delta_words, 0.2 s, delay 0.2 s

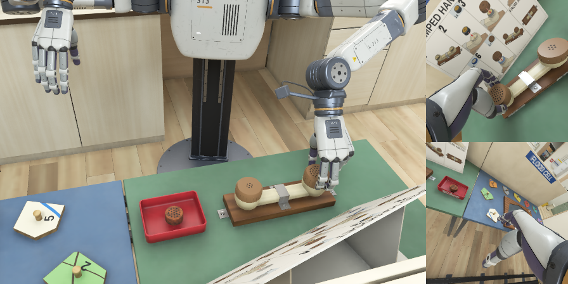R -297 478 759, 0 100 0, -1 0 -100, 96, tips 15 -12 123, 21 106 124, 4 106 125, -13 107 122, -28 104 102. L 267 624 618, 1 100 1, -14 -1 99, 50, tips 16 -14 125, 23 -79 125, 5 -79 125, -10 -41 58, -21 -40 52. Camera 701, 3 66 75, 100 -5 0

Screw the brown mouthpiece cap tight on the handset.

R right 0 L near 1 cw 37 tipleft 1 close 15t503457486i498522495m500522493r500499498l500499499
